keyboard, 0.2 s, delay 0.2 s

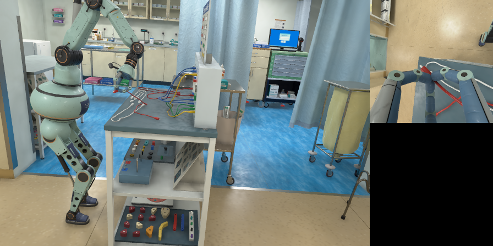R -326 344 1420, -30 80 -52, 37 60 71, 2, tips 0 -8 129, 9 3 133, -9 2 133. Base. Camera 1336, 2 33 94, 100 -7 0

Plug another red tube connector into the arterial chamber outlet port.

> d5 r35 w33 k1 q7 j3 x2 thumb 0 1 0 middle 1 -1 -1
